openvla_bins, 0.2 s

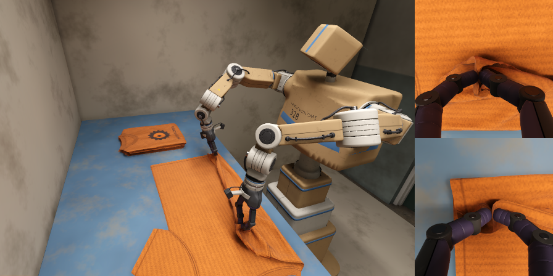R 32 71 1164, 21 81 54, 34 46 -82, 0, tips 0 1 143, 0 17 145. L 109 270 733, -17 89 42, -34 -46 82, 0, tips 0 2 144, 0 -13 145. Base. Camera 662, 4 -88 -47

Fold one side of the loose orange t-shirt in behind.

134 123 126 130 130 124 0 128 128 128 128 128 128 139 113 125 130 133 120 0 128 128 128 128 128 128 128 128 128
